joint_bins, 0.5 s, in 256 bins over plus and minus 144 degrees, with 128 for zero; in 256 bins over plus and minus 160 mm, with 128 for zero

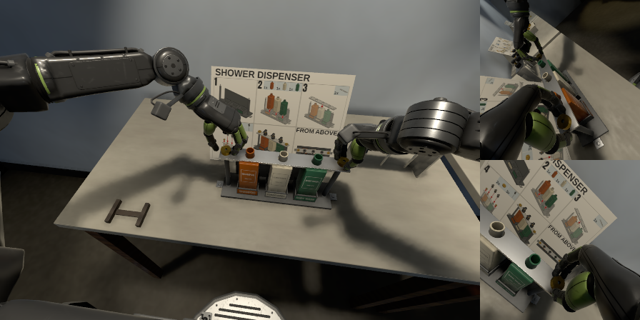R joints 111 59 -113 126 61 -62 67, 457 -203 174, 0 0 -100, 99 14 0, 18, tips 11 31 124, 24 61 125, 6 66 125, -10 42 56, -22 42 51. L joints 102 41 -106 95 127 -55 -52, 463 92 175, 0 -1 -100, 5 100 -1, 33, tips 15 -23 125, 23 -71 125, 7 -71 125, -10 -40 66, -21 -39 59. Torso joints 426. Base. Head 7 50. Camera 99 9 570, 64 8 -77, 12 -99 0

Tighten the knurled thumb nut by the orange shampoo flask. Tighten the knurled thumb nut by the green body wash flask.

128 127 128 128 127 125 134 7 129 126 130 128 130 129 128 129 129 128 129 127 128 128 128 128 128 128 128 128 128 128 87 128 128 128 128 128 128 128 128 128 128 128 128 128 128 128 128 128 128 128 128 128
